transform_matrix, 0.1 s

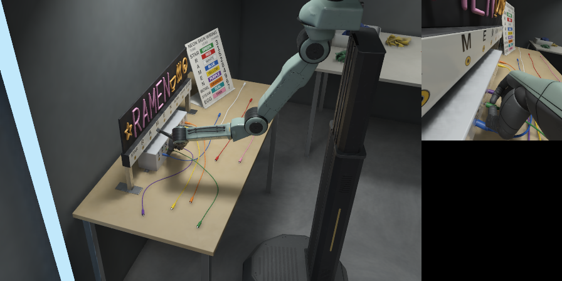R 680 -143 900, 42 -11 -90, -29 -96 -2, 0, tips 20 43 128, 24 66 132, 8 54 76, -14 51 68. Base. Camera 323 1687 2305, 7 -81 -59, -100 -9 0
matrix: 0.861 -0.288 0.419 0.680 -0.268 -0.957 -0.107 -0.143 0.432 -0.020 -0.902 0.900; gripper: 0.000; thumb: 0.020 0.043 0.128; index: 0.024 0.066 0.132; middle: 0.008 0.054 0.076; ring: -0.014 0.051 0.068
base: 0.000 0.000 0.000

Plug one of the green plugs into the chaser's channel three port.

matrix: 0.860 -0.290 0.420 0.690 -0.269 -0.957 -0.108 -0.145 0.434 -0.021 -0.901 0.899; thumb: 0.025 0.061 0.118; index: 0.029 0.047 0.118
